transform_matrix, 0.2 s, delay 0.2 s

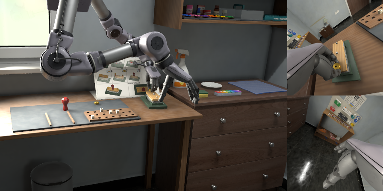R 385 -348 1072, 0 0 -100, 100 0 0, 96, tips 15 -12 123, 26 105 124, 5 106 125, -16 106 122, -40 102 103. L 443 469 874, 0 0 -100, -43 90 0, 18, tips 16 -30 124, 22 -63 126, 5 -62 125, -12 -43 56, -28 -40 50. Base. Camera 81 -1423 1413, 16 94 -29, 99 -15 6
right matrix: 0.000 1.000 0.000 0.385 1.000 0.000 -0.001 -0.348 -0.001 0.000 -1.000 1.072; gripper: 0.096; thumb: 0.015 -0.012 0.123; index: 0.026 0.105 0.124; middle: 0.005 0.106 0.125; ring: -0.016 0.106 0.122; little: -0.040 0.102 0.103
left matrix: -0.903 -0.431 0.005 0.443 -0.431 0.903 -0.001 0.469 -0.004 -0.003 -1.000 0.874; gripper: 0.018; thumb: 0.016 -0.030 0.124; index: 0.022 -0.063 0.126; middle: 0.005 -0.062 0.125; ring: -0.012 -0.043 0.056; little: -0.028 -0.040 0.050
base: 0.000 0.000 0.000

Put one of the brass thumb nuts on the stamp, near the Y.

right matrix: 0.000 1.000 0.000 0.385 1.000 0.000 0.000 -0.348 0.000 0.000 -1.000 1.072
left matrix: -0.842 -0.540 0.005 0.442 -0.540 0.842 -0.001 0.469 -0.004 -0.003 -1.000 0.874; gripper: 0.005; thumb: 0.017 -0.030 0.124; index: 0.022 -0.064 0.126; middle: 0.005 -0.063 0.125; little: -0.027 -0.040 0.051
